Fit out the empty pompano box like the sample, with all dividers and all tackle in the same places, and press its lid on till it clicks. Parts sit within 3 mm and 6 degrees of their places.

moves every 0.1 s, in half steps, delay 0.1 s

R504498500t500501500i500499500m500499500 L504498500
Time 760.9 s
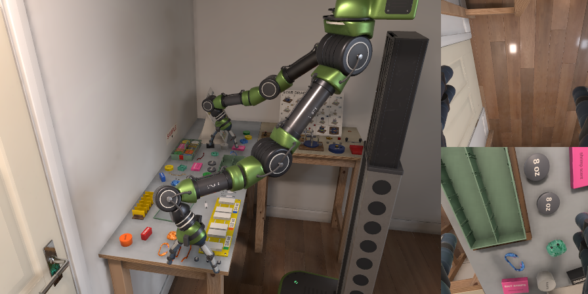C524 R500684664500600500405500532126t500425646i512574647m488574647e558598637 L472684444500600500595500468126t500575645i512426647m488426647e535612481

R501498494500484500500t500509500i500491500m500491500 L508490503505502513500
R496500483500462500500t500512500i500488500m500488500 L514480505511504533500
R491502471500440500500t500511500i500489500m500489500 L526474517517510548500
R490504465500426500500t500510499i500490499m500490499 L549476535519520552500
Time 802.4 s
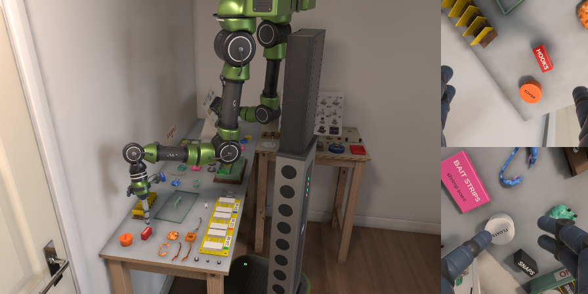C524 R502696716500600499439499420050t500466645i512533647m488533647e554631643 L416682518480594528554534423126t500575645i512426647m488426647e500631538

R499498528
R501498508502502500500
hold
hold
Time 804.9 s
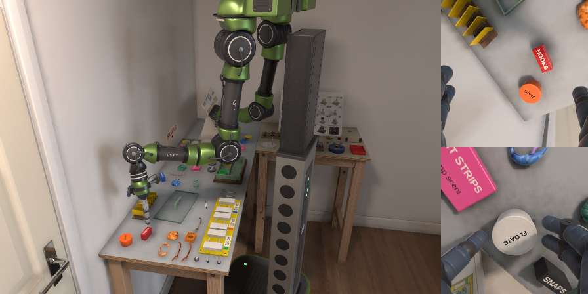C524 R502711723500600500435500424060t500461645i512538647m488538647e548630649 L416682518480594528554534423126t500575645i512426647m488426647e500631538

Rt500505500i500495500m500495500
Rt500505500i500494500m500495500
Rt500505500i500494500m500495500
Rt500505500i500494500m500495500
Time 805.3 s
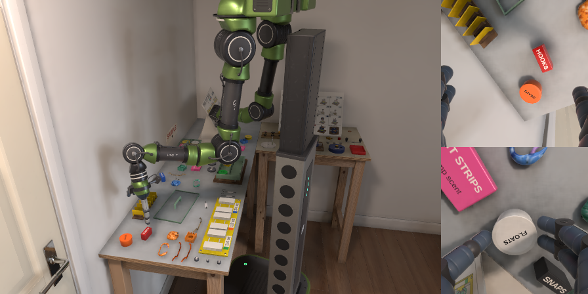C524 R502711723500600500435500424048t500467645i512532647m488532647e548630649 L416682518480594528554534423126t500575645i512426647m488426647e500631538

Rt500505500i500494500m500495500
Rt500499500i500499500m500494500
Rt500504499i500496499m500497499
Rt500509498i500493498m500495499
Rt500514497i500491498m500493498
Rt500512497i500491498
R502488500t500512497i500490498m500491498
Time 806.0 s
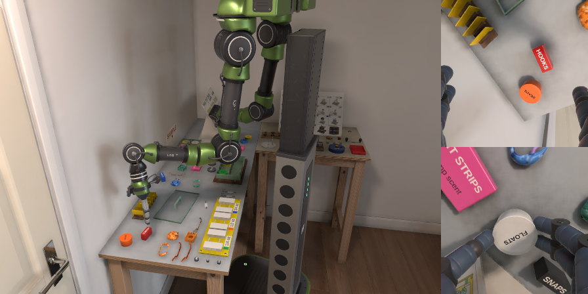C524 R502711723500600500435500424041t500470645i512529647m488528647e548630649 L416682518480594528554534423126t500575645i512426647m488426647e500631538

R502472500
R502454500
R502442498
R508438485500496500500
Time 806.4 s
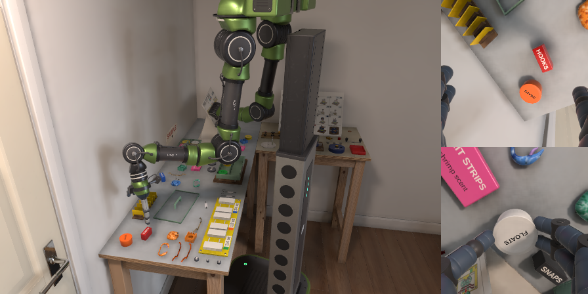C524 R502705723500600500435500424041t500471645i512529647m488528647e548631649 L416682518480594528554534423126t500575645i512426647m488426647e500631538

R514442459500488500500
R526456426500480500500
R538474391500472500500
R546488368500468500500
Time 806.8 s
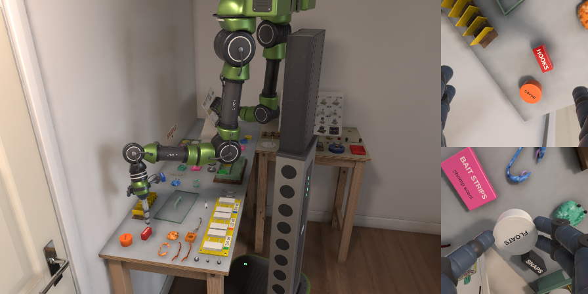C524 R504696715500600500441500419041t500471645i512529647m488528647e554631642 L416682518480594528554534423126t500575645i512426647m488426647e500631538

R551496357500464500500
R551500355500464500500
R551500355498464502500
R551502361498466502500
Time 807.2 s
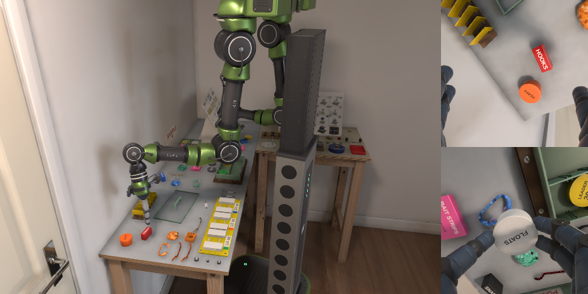C524 R512695690500600501459501409041t500471645i512529647m488528647e574629628 L416683518480594528554534423126t500575645i512426647m488426647e500631538

R548504370498468502500
R539510394498472500500
R530520423498478500500
R519522452498486500500
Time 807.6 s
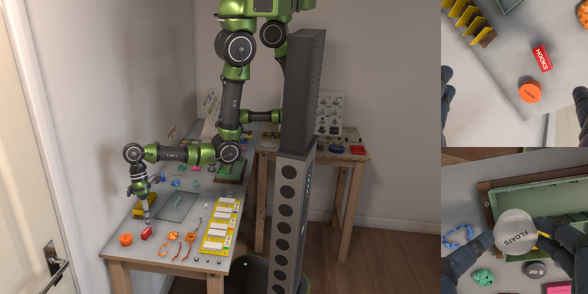C524 R519696668500600501477501403041t500471645i512529647m488528647e595623628 L416682518480594528554534423126t500575645i512426647m488426647e500631538

hold
hold
hold
R502500498
